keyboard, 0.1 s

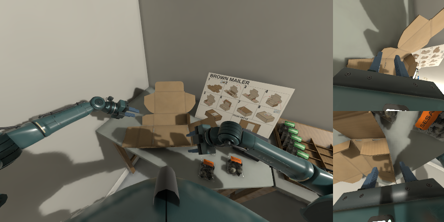R 111 465 279, -42 84 34, 5 40 -92, 60. L -190 466 480, 66 65 38, 69 -72 4, 35. Base. Head 0 43. Camera 560, 0 68 73, 100 0 0

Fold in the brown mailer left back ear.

R> a7 f10 s1 i1 e1
